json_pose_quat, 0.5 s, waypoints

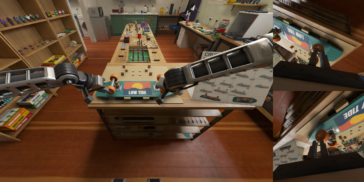R 481 -174 126, 58 -22 -79, 44 90 7, 12. L 479 172 121, 47 -31 -83, 0 94 -35, 12. Base. Head 0 45. Camera 121 0 474, 71 0 -71, 0 -100 0
{"right": {"position": [0.481, -0.174, 0.126], "rotation": [0.325, 0.222, 0.918, -0.041], "gripper": 0.012}, "left": {"position": [0.479, 0.172, 0.121], "rotation": [0.237, -0.041, 0.955, -0.171], "gripper": 0.012}, "base": [0.000, 0.000, 0.000], "head": [-0.002, 0.786]}

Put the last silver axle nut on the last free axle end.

{"right": {"position": [0.480, -0.169, 0.114], "rotation": [0.344, -0.033, 0.935, -0.081], "gripper": 0.000}, "left": {"gripper": 0.000}, "head": [-0.004, 0.784]}
